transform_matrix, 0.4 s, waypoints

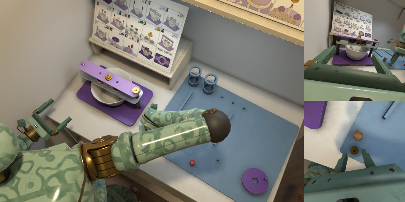R 193 -412 873, 0 0 -100, -11 -99 0, 44. L 391 -64 979, 48 -88 4, -88 -48 -1, 110. Base. Camera -190 -333 2025, 43 -9 -90, -29 -96 -4
right matrix: 0.994 -0.106 0.002 0.193 -0.106 -0.994 0.001 -0.412 0.002 -0.001 -1.000 0.873; gripper: 0.044
left matrix: -0.028 -0.877 0.479 0.391 0.033 -0.480 -0.877 -0.064 0.999 -0.008 0.042 0.979; gripper: 0.110
base: 0.000 0.000 0.000

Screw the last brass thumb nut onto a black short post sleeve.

right matrix: 0.996 -0.091 0.002 0.193 -0.091 -0.996 0.000 -0.412 0.002 0.000 -1.000 0.846
left matrix: -0.027 -0.877 0.480 0.391 0.033 -0.480 -0.877 -0.064 0.999 -0.008 0.042 0.979
